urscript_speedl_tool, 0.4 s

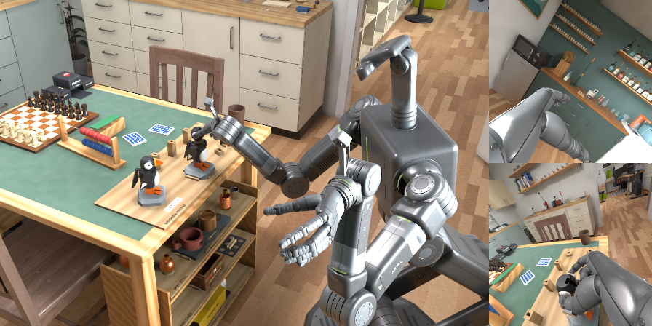R -143 824 1508, -73 57 37, 45 1 89, 28, tips 15 17 124, 15 75 125, 7 45 63, -10 43 56, -22 42 51. L 65 567 689, -95 22 -22, -19 13 97, 96, tips 15 12 123, 21 -106 124, 4 -106 125, -13 -107 122, -28 -104 102. Base. Camera 1295, 1 53 85, 100 -1 0

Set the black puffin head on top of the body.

speedl(in_tool([-0.007, -0.001, 0.003, -0.01, 0.00, 0.00]), a=5) # right
rq_move(220) # right
set_thumb([0.000, 0.000, 0.000]) # right
set_index([0.000, 0.000, 0.000]) # right
set_middle([0.000, 0.000, 0.000]) # right
set_ring([0.000, 0.000, 0.000]) # right
set_little([0.000, 0.000, 0.000]) # right
speedl(in_tool([0.000, 0.000, 0.000, 0.00, 0.00, 0.00]), a=5) # left
rq_move(0) # left
set_thumb([0.000, 0.000, 0.000]) # left
set_index([0.000, 0.000, 0.000]) # left
set_middle([0.000, 0.000, 0.000]) # left
set_ring([0.000, 0.000, 0.000]) # left
set_little([0.000, 0.000, 0.000]) # left
set_base([0.000, 0.000, 0.000])
